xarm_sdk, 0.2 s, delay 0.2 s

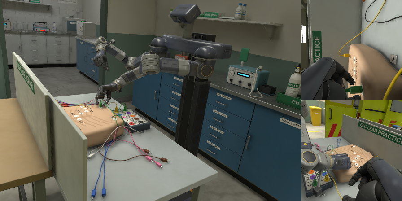R 415 -323 258, -19 50 -85, 75 63 21, 11, tips 15 28 124, 15 65 125, 7 44 74, -10 40 66, -21 39 59. L 541 -100 107, 48 59 -65, -85 50 -18, 12, tips 14 -28 124, 15 -66 125, 7 -43 70, -10 -41 63, -21 -40 56. Base. Camera 1072 1078 590, -57 -76 -33, -82 57 10
right.set_servo_cartesian([414.9, -322.6, 257.8, 166.3, -29.5, 137.0])
right.set_gripper_position(101)
right.move_thumb(15.0, 28.1, 124.0)
right.move_index(15.0, 65.5, 125.1)
right.move_middle(6.6, 43.7, 73.8)
right.move_ring(-9.9, 40.0, 65.8)
right.move_little(-21.0, 39.0, 59.4)
left.set_servo_cartesian([541.1, -100.0, 106.8, -164.3, 47.5, -108.6])
left.set_gripper_position(103)
left.move_thumb(14.3, -28.2, 124.1)
left.move_index(14.8, -66.3, 125.5)
left.move_middle(6.6, -43.4, 69.8)
left.move_ring(-9.9, -40.9, 62.5)
left.move_little(-21.5, -39.6, 56.5)
base.move(0.0, 0.0, 0.0)

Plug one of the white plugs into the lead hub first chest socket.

right.set_servo_cartesian([415.1, -322.5, 257.6, 166.4, -29.5, 136.9])
right.set_gripper_position(105)
right.move_thumb(14.7, 27.7, 124.0)
right.move_index(15.0, 65.2, 125.0)
right.move_middle(6.6, 43.7, 73.9)
right.move_ring(-9.9, 39.9, 65.8)
right.move_little(-20.7, 39.0, 59.4)
left.set_servo_cartesian([534.2, -107.9, 126.7, -164.1, 46.9, -107.9])
left.set_gripper_position(152)
left.move_thumb(14.3, -24.2, 124.1)
left.move_index(14.8, -69.3, 125.5)
left.move_middle(6.2, -43.9, 73.2)
left.move_ring(-9.9, -40.9, 64.5)
left.move_little(-21.9, -40.0, 57.7)
